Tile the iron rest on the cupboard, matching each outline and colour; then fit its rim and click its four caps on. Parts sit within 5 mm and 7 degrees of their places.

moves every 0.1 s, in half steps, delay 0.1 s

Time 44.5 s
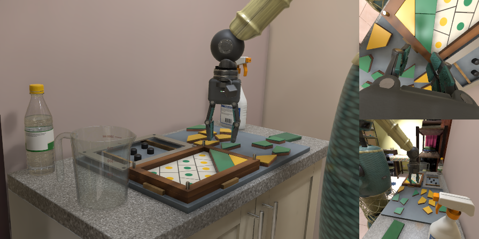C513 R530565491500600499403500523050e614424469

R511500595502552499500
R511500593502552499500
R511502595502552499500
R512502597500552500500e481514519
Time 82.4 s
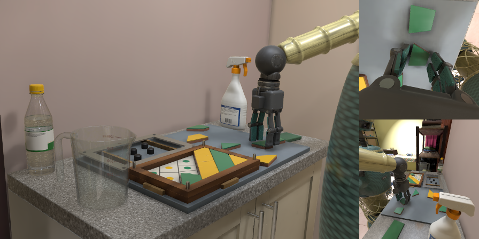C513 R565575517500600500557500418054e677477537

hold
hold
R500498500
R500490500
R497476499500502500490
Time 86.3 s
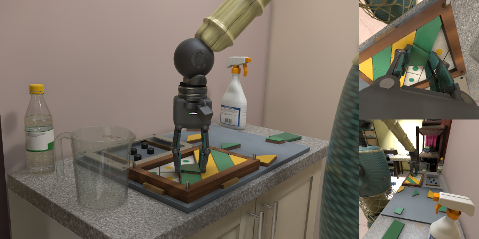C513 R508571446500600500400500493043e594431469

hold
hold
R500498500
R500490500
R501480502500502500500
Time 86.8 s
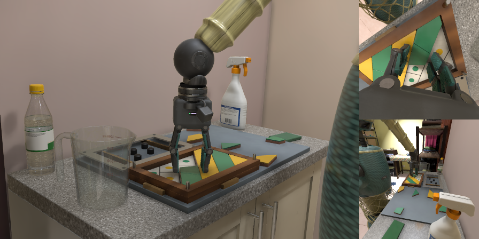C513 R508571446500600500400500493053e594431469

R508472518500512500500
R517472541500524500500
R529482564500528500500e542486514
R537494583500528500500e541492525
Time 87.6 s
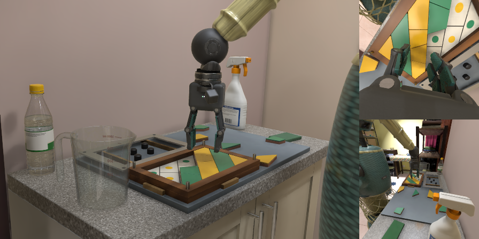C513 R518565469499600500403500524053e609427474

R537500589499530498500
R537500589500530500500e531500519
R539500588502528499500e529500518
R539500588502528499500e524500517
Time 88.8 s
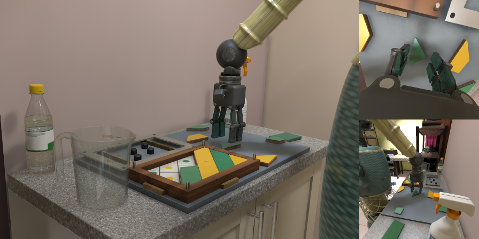C513 R536571511500600499431501572053e617429484

hold
hold
R500510500
R499520498
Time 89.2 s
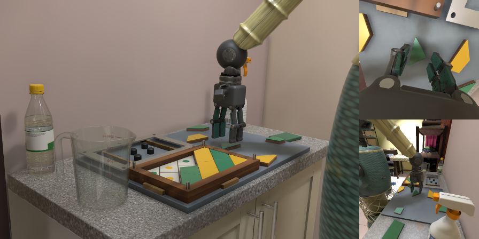C513 R536571511500600500431500572053e617429483

R499524498500502500500
R500518500
R500508500
hold
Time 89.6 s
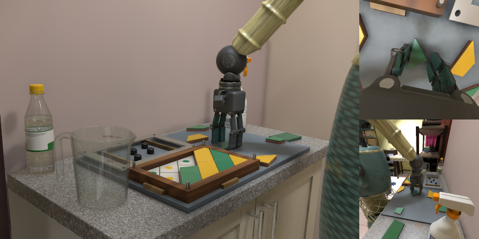C513 R536576511500600500431500573053e614430484

R500500500500500500478
hold
hold
hold
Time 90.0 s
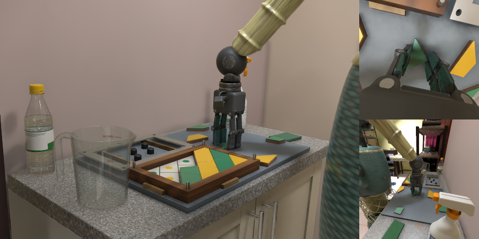C513 R536576511500600500431500573038e614430484

R500498500
R500488500
R497474499500498500490
R493454490500488500500e529488493
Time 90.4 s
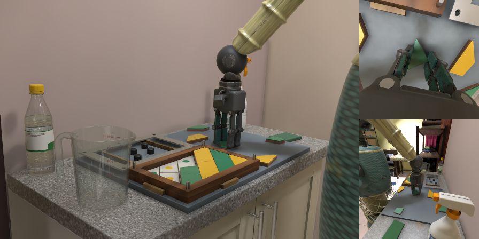C513 R536574511500600499431500573037e614430484

R482442476500478500500e536488493
R464450453500472500500e513490488
R445466427500472500500e486494481
R435482416500474500500e466500479
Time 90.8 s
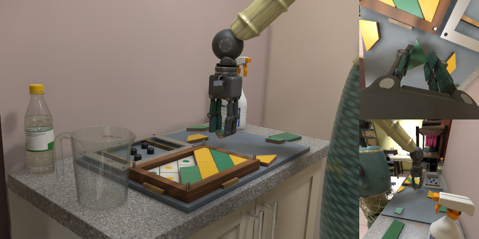C513 R530564503500600500420500560037e619427482

R433494414500474500500e456504480
R435500414498472501500e453508484
R435502414498472501500e451510484
R432500412499472503500e451512484
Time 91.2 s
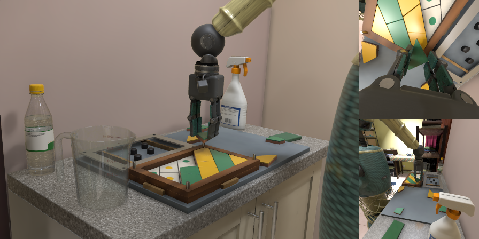C513 R516562484501600500409500542037e610428476

R432500412499474503500e448512483
R433500414498474501500e446514482
R435500414498472501500e446518482
R435500414498472501500e445520480
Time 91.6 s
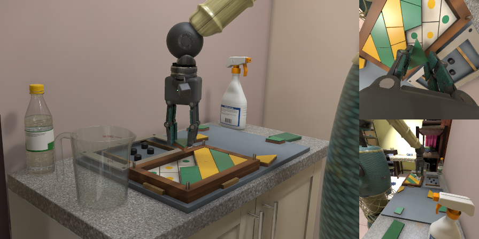C513 R501562465501600500403500523037e598430472

R436500417501474502500e445520480
R446510429501474502500e450522487
R460522448498474501500e456524495
R479526473498478501500e470522505
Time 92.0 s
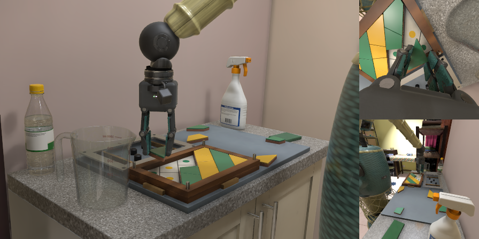C513 R489564448500600501400500502037e586435467

R493528492499486503500
R500524500499492503500
R503518501
R502512499
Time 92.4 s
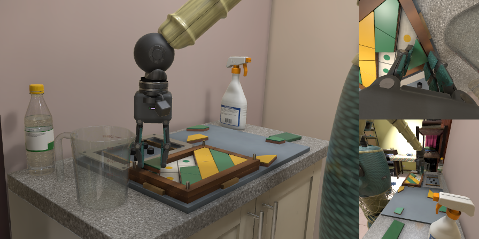C513 R487569446500600499400500492037e581439468

R500506500
R500502500
hold
hold
hold
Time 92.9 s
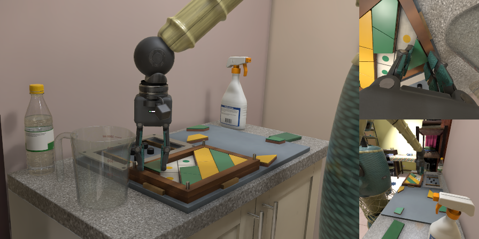C513 R487571446500600499400500492037e580439468

R497500499
R494500500
R496502499
R497502499502500499516
hold
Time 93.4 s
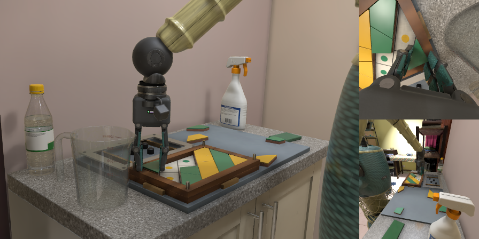C513 R486571446500600500400500492037e579440468

R500500500500500500500
hold
R501498502
R500486500
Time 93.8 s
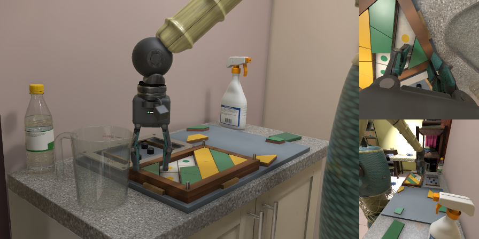C513 R486571446500600500400500493053e579440468

R501474502500498500500
R505470515500488500500
R511472534500476500500e528502548
R518484564500460500500e534512580
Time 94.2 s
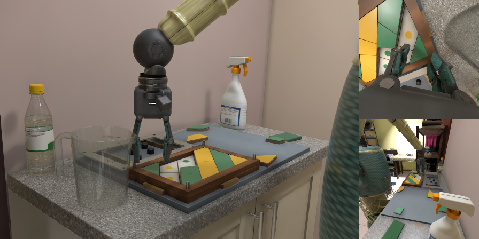C513 R487566449500600500401500486053e582438469

R524496589500448500500e540522599
R528500600500444500500e545530603
R528500602500442500500e549534602
R530500600500442500500e552538597
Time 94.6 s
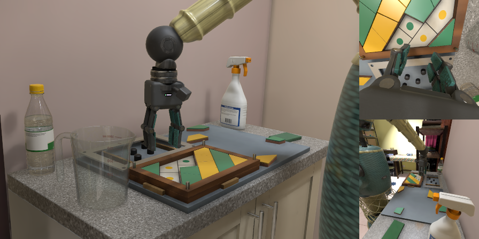C513 R492565468500600500414500450053e591443489

R530502600500444500500e552540591
R528502602500444500500e554542586
R528500602502442499500e555544579
R528500600502442499500e555546575
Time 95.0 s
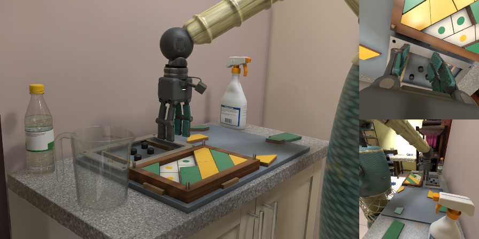C513 R498565490500600499443499418053e603452510

R528500600500442500500e555546568
R528502600500444500500e554546563
R528502602503444501500e552548559
R528500600503442501500e552548553
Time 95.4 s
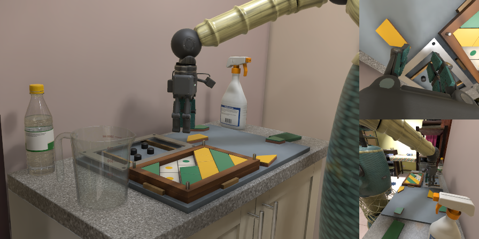C513 R505565513500600499483499401053e615462526

R527500598500442500500e548548546
R528500600500442500500e545546542
R528500600502444499500e542546539
R528500600503442501500
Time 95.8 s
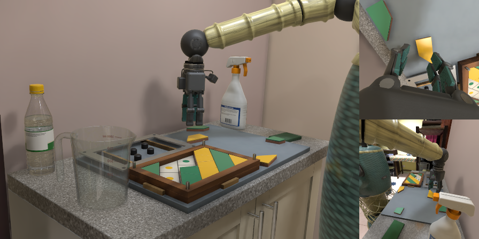C513 R511565535500600499527499404053e626473536

R528502600501442502500
R527506598500446500500
R524512589502450499500e524542524
R514524556503460501500
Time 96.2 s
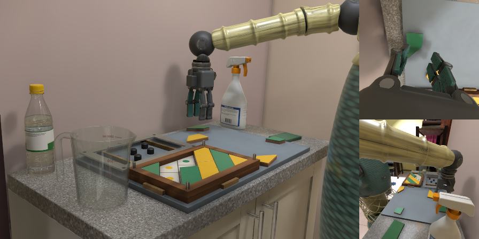C513 R517565557500600499564499423053e634483543

R506530525502472499500
R502522506502484499500
R499508498
R499502498
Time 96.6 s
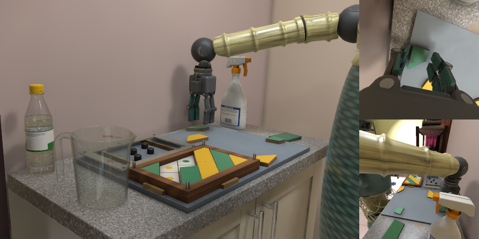C513 R519571563500600500577500436053e636489546

R499500498500500500500
R497500499
hold
hold
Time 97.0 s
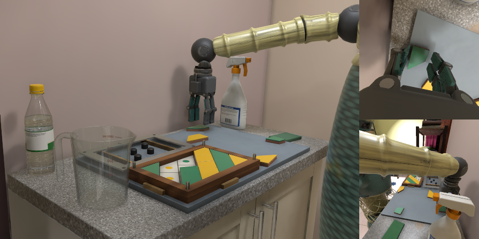C513 R519571563500600500577500436053e636489546

hold
R500510500
R499520498
R499524498
R500518500500500500482
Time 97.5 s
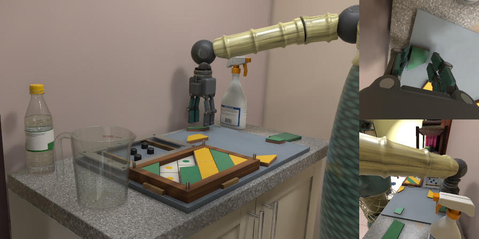C513 R519573563500600500577500436053e636490547

R500508500
hold
R500500500
R500498500
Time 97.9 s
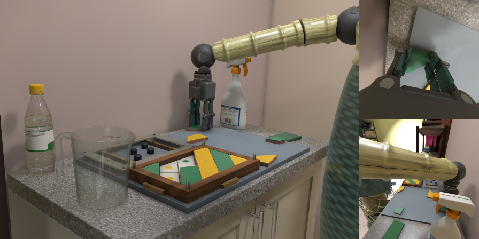C513 R519575563500600500577500436043e635491547

R500490500
R499476498500502500490e506494498
R498456488500514500500e506482494
R496444474500528500500e503466484
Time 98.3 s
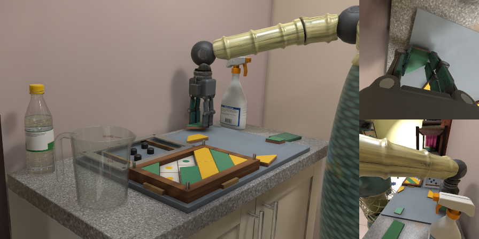C513 R519572562500600500575500434043e636490547

R493448444500546500500e497452476
R488464416499560498500e489448472
R486480402499564498500e481446468
R487494399499566498500e479448467
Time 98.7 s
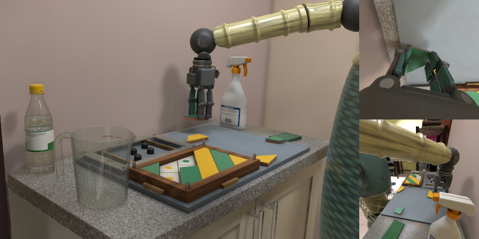C513 R517563549500600500546500411043e635480542

R489498399500566500500e476450466
R487498399500566500500e473450462
R487498399497566499500
R486498397497568499500
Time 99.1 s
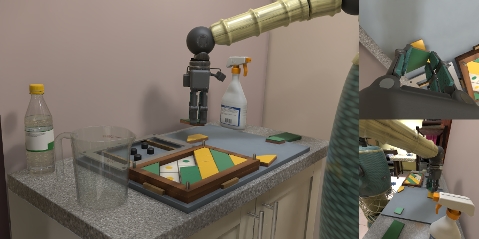C513 R514562527500600501498501400043e630469534

R486498397500568500500e462442445
R486498397500566500500e460446441
R487498399498566501500e459446436
R487498401498566501500e456444428
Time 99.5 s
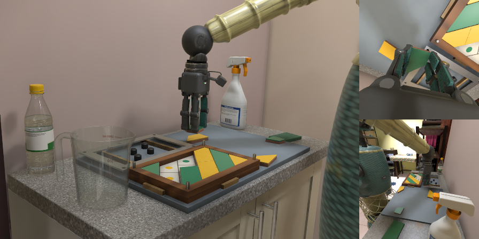C513 R511562504500600500449500414043e621456522

R487496399500566500500e454444420
R486498397499566498500
R484498398497566499500
R486500402498564501500e457452405
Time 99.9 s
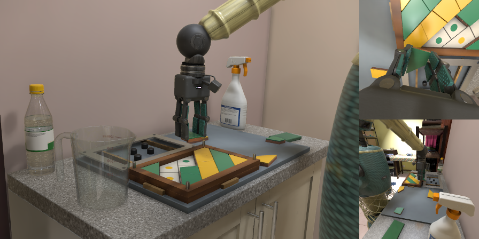C513 R508562482501600500414501449043e610444504

R489508418500558500500e461464416
R491518440500548500500e464478434
R495526470498534501500
R499528492498520501500
